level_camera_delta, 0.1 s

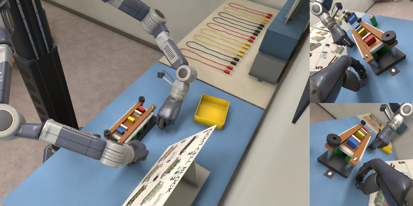R -40 858 499, -1 100 0, 56 1 83, 18, tips 16 30 124, 24 64 125, 6 62 125, -10 43 56, -22 42 51. L 84 857 682, 0 100 0, 56 0 83, 18, tips 14 -30 124, 24 -63 126, 6 -63 125, -10 -43 56, -22 -42 51. Base. Camera 889, 4 73 68, 100 -5 0

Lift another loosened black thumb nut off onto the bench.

R501507500500500499485t500508498i499494498m500496499r500500500l501499501 L501508500500500500485t501489497i499508498m500504499r500500501l500500500 B500500500
